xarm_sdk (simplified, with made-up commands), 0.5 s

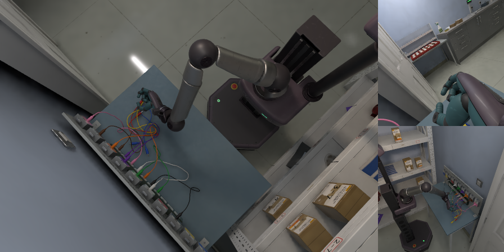R 530 -364 184, 64 -62 -45, -71 -70 -3, 8, tips 17 30 107, 18 63 108, 6 43 74, -10 40 66, -21 39 59. Base. Camera 570 37 1497, -10 -11 -99, -74 68 0
arm.set_servo_cartesian([529.7, -363.8, 184.3, -175.8, -63.1, -49.1])
arm.set_gripper_position(70)
arm.move_thumb(17.3, 30.4, 106.6)
arm.move_index(17.6, 63.5, 108.0)
arm.move_middle(6.5, 43.2, 73.6)
arm.move_ring(-9.6, 40.2, 65.7)
arm.move_little(-21.4, 39.3, 59.2)
base.move(0.0, 0.0, 0.0)

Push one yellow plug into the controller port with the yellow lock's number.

arm.set_servo_cartesian([458.6, -394.5, 87.9, -179.9, -36.0, 2.5])
arm.move_thumb(16.9, 29.8, 106.2)
arm.move_index(17.9, 63.5, 108.3)
arm.move_middle(6.5, 43.8, 73.2)
arm.move_ring(-9.6, 40.3, 65.5)
arm.move_little(-21.3, 39.4, 59.2)
base.move(0.1, 0.0, 0.0)
